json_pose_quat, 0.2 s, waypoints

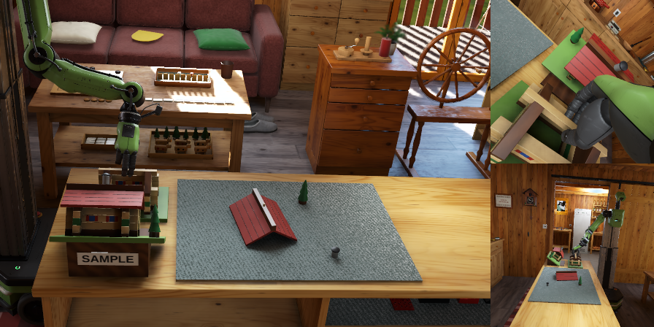R 386 -557 124, -13 0 -99, 0 -100 0, 16, tips 15 31 125, 23 61 125, 6 62 125, -10 43 57. Base. Camera 515 -2124 1036, 12 87 -49, 99 -9 8
{"arm": {"position": [0.386, -0.557, 0.124], "rotation": [0.000, 0.998, 0.001, -0.066], "gripper": 0.016, "thumb": [0.015, 0.031, 0.125], "index": [0.023, 0.061, 0.125], "middle": [0.006, 0.062, 0.125], "ring": [-0.010, 0.043, 0.057]}, "base": [0.000, 0.000, 0.000]}

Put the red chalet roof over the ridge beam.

{"arm": {"position": [0.386, -0.557, 0.130], "rotation": [0.006, 0.998, 0.001, -0.070], "gripper": 0.022, "thumb": [0.015, 0.028, 0.124], "index": [0.023, 0.065, 0.125], "middle": [0.006, 0.065, 0.125], "ring": [-0.010, 0.040, 0.064]}}
